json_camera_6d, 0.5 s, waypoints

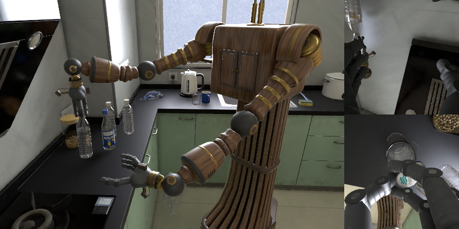R -446 -4 1176, -1 90 44, -34 -42 84, 25, tips 0 -14 143, 23 -9 139, 0 28 148, -23 -12 139. L -211 208 895, -93 -14 35, -38 36 -85, 111, tips 0 65 145, 23 -64 146, 0 -64 147, -23 -63 147. Camera 714, -1 -92 -39
{"right": {"position": [-0.446, -0.004, 1.176], "rotation": [-0.941, 0.146, -0.307, -0.339, -0.420, 0.841], "gripper": 0.025, "thumb": [0.000, -0.014, 0.143], "index": [0.023, -0.009, 0.139], "middle": [0.000, 0.028, 0.148], "ring": [-0.023, -0.012, 0.139]}, "left": {"position": [-0.211, 0.208, 0.895], "rotation": [0.008, 0.923, 0.384, -0.376, 0.359, -0.854], "gripper": 0.111, "thumb": [0.000, 0.065, 0.145], "index": [0.023, -0.064, 0.146], "middle": [0.000, -0.064, 0.147], "ring": [-0.023, -0.063, 0.147]}}

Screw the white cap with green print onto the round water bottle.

{"right": {"position": [-0.446, -0.006, 1.175], "rotation": [-0.941, 0.145, -0.307, -0.339, -0.420, 0.841], "gripper": 0.010, "thumb": [0.000, 0.006, 0.133], "index": [0.023, -0.009, 0.139], "middle": [0.000, -0.006, 0.135], "ring": [-0.023, -0.013, 0.138]}, "left": {"position": [-0.211, 0.208, 0.895], "rotation": [0.007, 0.923, 0.384, -0.376, 0.358, -0.854], "gripper": 0.112, "thumb": [0.000, 0.066, 0.145], "index": [0.023, -0.064, 0.146], "middle": [0.000, -0.064, 0.146], "ring": [-0.023, -0.064, 0.147]}}
